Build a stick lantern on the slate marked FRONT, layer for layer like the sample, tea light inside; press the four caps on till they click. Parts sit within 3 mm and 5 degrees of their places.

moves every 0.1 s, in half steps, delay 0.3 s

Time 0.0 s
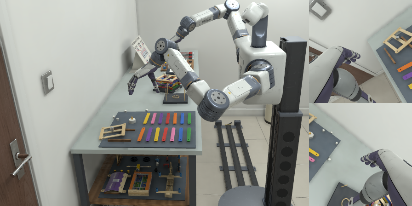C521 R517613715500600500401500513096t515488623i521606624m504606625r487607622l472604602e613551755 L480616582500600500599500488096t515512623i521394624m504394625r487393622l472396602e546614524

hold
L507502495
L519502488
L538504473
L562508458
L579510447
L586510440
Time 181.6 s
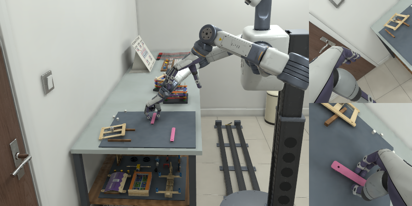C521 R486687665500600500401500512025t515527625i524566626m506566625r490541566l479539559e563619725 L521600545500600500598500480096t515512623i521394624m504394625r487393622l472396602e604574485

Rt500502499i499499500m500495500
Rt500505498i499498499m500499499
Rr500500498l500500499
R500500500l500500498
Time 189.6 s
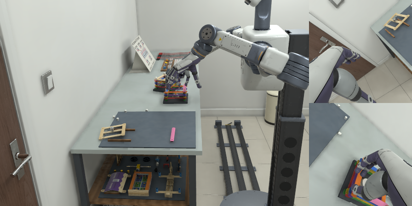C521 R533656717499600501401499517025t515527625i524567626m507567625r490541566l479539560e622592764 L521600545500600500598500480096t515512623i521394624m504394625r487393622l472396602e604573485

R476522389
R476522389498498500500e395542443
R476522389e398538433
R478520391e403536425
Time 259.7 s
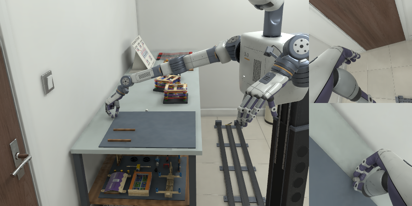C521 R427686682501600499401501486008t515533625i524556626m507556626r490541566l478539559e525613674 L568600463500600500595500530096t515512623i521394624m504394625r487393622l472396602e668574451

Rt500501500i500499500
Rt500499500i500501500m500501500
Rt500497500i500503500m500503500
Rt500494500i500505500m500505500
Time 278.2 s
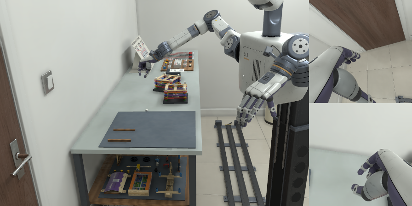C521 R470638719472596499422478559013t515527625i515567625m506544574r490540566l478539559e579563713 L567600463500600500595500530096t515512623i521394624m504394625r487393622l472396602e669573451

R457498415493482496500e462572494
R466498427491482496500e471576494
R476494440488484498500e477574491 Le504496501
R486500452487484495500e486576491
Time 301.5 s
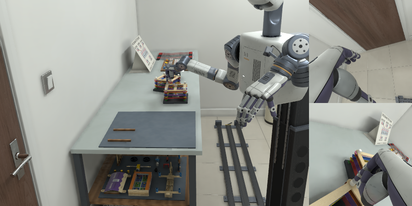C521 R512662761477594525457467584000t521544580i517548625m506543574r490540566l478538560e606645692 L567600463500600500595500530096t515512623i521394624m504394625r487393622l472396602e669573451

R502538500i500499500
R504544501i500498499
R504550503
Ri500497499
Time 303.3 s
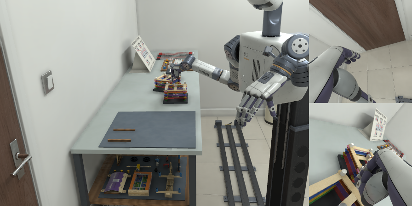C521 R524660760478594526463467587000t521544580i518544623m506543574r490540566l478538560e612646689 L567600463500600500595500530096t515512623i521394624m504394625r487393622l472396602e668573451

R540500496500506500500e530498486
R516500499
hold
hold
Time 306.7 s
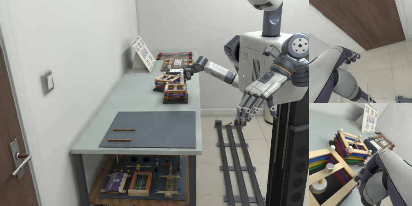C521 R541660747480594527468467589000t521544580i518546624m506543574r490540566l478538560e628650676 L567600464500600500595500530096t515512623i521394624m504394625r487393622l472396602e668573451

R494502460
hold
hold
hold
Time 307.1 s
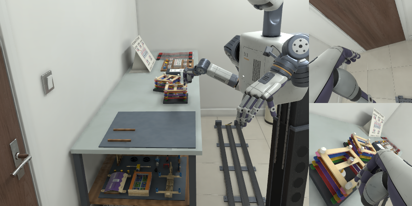C521 R538660729477594527461466586000t521544580i518546624m506543574r490540566l478538560e632653668 L567600463500600500595500530096t515512623i521394624m504394625r487393622l472396602e668573451

hold
R498504502
R496508499
R498514500
R500518500
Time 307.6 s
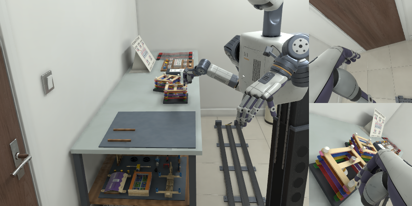C521 R538660728477594526461467586000t521544580i518547624m506543574r490540566l478538560e632653667 L567600463500600500595500530096t515512623i521394624m504394625r487393622l472396602e669573451

R500520500
R500522500
R502530498
R502538500i499500500
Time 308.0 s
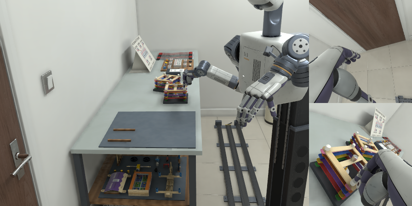C521 R538662728477594526461466586000t521544580i518547624m506543574r490540566l478538560e632654666 L567600463500600500595500530096t515512623i521394624m504394625r487393622l472396602e669573451

R502544502
R502548502
R501550504i500497499
R501548504493500494500i500496499
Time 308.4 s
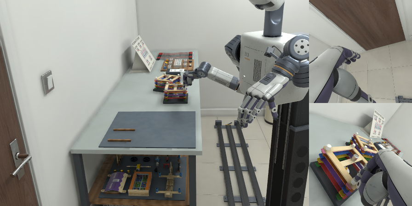C521 R538663727476593528461464585000t521544580i517550625m506543574r490540566l478538560e632654664 L568600462500600500595500530096t515512623i521394624m504394625r487393622l472396602e669573451

Ri501495498
Ri501494498
hold
R501540504i501494498
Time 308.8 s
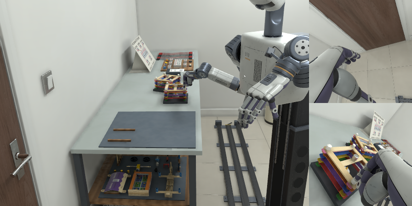C521 R538663727475592529461463584000t521544580i517552626m506543574r490540566l478538560e633655663 L568600462500600501595500530096t515512623i521394624m504394625r487393622l472396602e669573451

R501526504
R495508505e496494518
R484490507495498495500i501494498
R458482507496494497500
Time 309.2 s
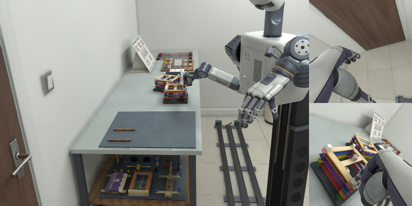C521 R538663727475593528461464584000t521544580i517550625m506543574r490540566l478538560e633654663 L568600462500600500595500530096t515512623i521394624m504394625r487393622l472396602e669573451

R422482510498486500500i500497499
R397490513500482500500t500501500i499500500
R388496515500480500500i500501501e422490561
R405500515500484500500i500502501e434488550
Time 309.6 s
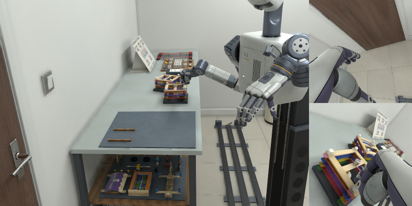C521 R532661729476594525458467584000t521543580i518544623m506543574r490540566l478538560e630653669 L567600464500600500595500530096t515512623i521394624m504394625r487393622l472396602e668574451

R432500512500488500500i500502501
R460498506
R484498501i499502501
R496500499502498502500
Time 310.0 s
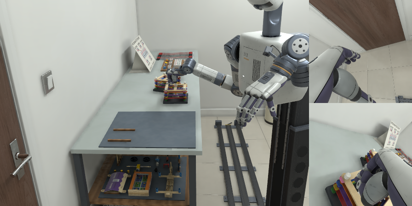C521 R512660732474594522447467579000t521544580i518545624m506543574r490540566l478538560e615652681 L567600463500600500595500530096t515512623i521394624m504394625r487393622l472396602e669573451

hold
R502500500500500500500
hold
hold
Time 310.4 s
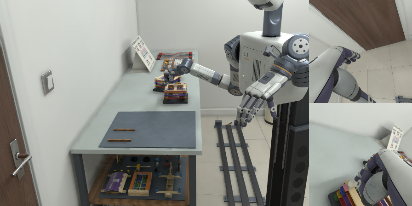C521 R508660732473594522446467577000t521544580i517548624m506543574r490540566l478538560e611651683 L567600463500600500595500530096t515512623i521394624m504394625r487393622l472396602e669573451

R496506499
R494510499
R496514499
R500516500
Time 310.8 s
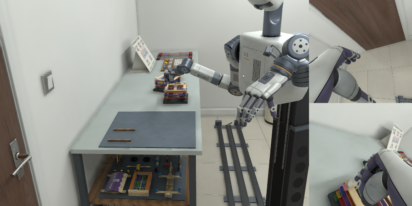C521 R508660732473594521446467577000t521544580i517548625m506543574r490540566l478538560e611651683 L567600463500600500595500530096t515512623i521394624m504394625r487393622l472396602e669573451

R502520500
R502524498i500499500
R502530498
R502538500i500499500
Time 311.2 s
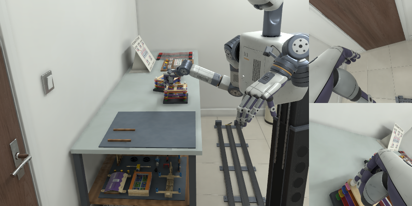C521 R508662732473594522446467577000t521544580i517548625m506543574r490540566l478538560e611652682 L567600463500600500595500530096t515512623i521394624m504394625r487393622l472396602e669573451

R502546502
R504550503
R504550503i501497499
R501550504
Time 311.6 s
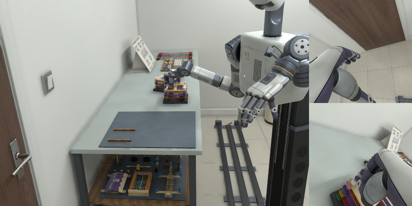C521 R508663731471593523446465577000t521544580i517550625m506543574r490540566l478538560e611653681 L568600462500600500595500530096t515512623i521394624m504394625r487393622l472396602e669573451

Ri501496499
Ri500496499
Ri500496499
R501542504i501494498
R501528504i501493498
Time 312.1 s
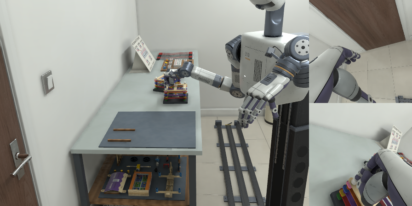C521 R508663731470593524447463576000t521544580i517551626m506543574r490540566l478538560e611653680 L568600462500600500595500530096t515512623i521394624m504394625r487393622l472396602e669573451

R501506506e501490513
R499480506i501492497
R501456513495502495500i501493498
R504438528495504495500i500497499
R507440553492506490500i500501500
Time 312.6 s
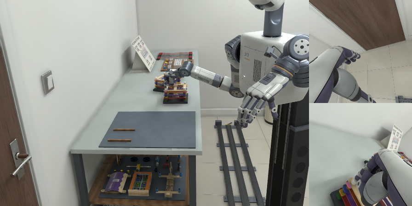C521 R508663731472593522446465577000t521544580i517549625m506543574r490540566l478538560e611653681 L568600463500600500595500530096t515512623i521394624m504394625r487393622l472396602e669573451

R510450580487510485500i499503501
R510456600481512482500i500502501e453440568
R509458604481514482500e449432567
R511458602482514480500i500502501
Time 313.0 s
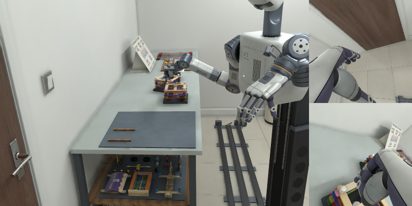C521 R509653737477595519447471580000t521544580i518544623m506543574r490540566l478538560e607648688 L567600463500600500595500530096t515512623i521394624m504394625r487393622l472396602e669573451

R512456599483514482500
R509464582487512485500
R506476559490508490500
R503488533495504493500
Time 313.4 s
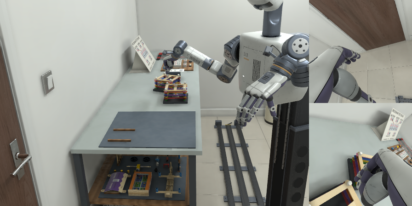C521 R512644757491599507452489587000t521544580i518547624m506543574r490540566l478538560e597634702 L567600464500600500595500530096t515512623i521394624m504394625r487393622l472396602e669573451

hold
R502498502
hold
hold
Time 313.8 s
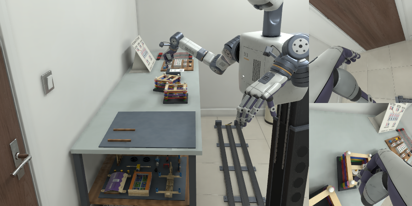C521 R513639770499600499457500590000t521544580i518547624m506543574r490540566l478538560e589624708 L567600463500600500595500530096t515512623i521394624m504394625r487393622l472396602e669573451

Ri499501500
Rt500500508i499510503m500500505r500500501
Rt498492529i498527505m499503521r500498513l501499505
Rt495468543i500546503m498525542r498512541l501501526
Rt495450535i502549498m498549544r497544553l497525546
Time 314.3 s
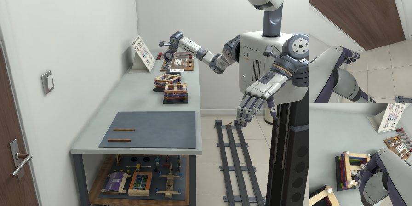C521 R514638770500600500457500590000t521544580i518547624m506543574r490540566l478538560e589624708 L567600463500600500595500530096t515512623i521394624m504394625r487393622l472396602e669573451

Rt496451516i503529497m499558530r497561542l493555541
Rt498471501i502517496m500541510r499551517l494561518
Rt499488497i503507498m500521501r501529501l497544496
Rm500507499r501514498l501515494
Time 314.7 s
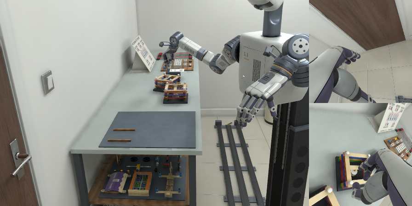C521 R514638770500600500457500590043t517518623i517589628m504564615r488550606l478539587e589624708 L567600463500600500595500530096t515512623i521394624m504394625r487393622l472396602e669573451

Rl500508496
Rr500503499
hold
hold
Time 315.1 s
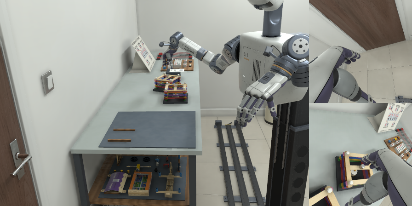C521 R514638770500600500457500590096t515489623i520605624m504606626r488604623l471601604e589624708 L567600463500600500595500530096t515512623i521394624m504394625r487393622l472396602e669573451

hold
hold
hold
hold
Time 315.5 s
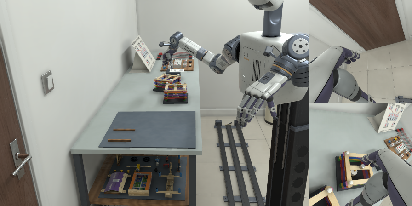C521 R514638770500600500457500590096t515488623i521605624m504607625r488607622l472604602e589624708 L567600463500600500595500530096t515512623i521394624m504394625r487393622l472396602e669573451

hold
hold
hold
hold
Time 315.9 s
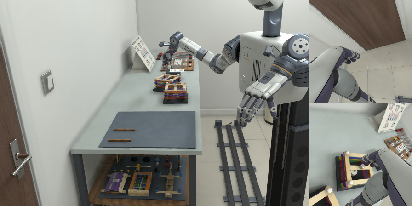C521 R514638770500600500457500590096t515488623i521605624m504607625r488607622l472604602e589624708 L567600463500600500595500530096t515512623i521394624m504394625r487393622l472396602e669573451

hold
hold
hold
hold
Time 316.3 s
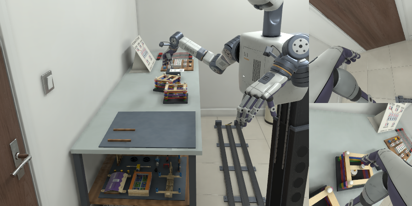C521 R514638770500600500457500590096t515488623i521605624m504607625r488607622l472604602e589624708 L567600463500600500595500530096t515512623i521394624m504394625r487393622l472396602e669573451

done
